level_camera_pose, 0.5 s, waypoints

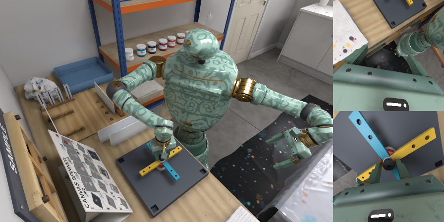R 16 824 552, 0 100 0, -96 0 -29, 42. L 464 660 472, -56 83 8, 13 -1 99, 110. Base. Camera 934, 3 68 73, 100 -4 0
R504706388500600500404500471042 L616665368444583508513499599110 B500500500

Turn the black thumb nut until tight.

R504706388500600500477500403042
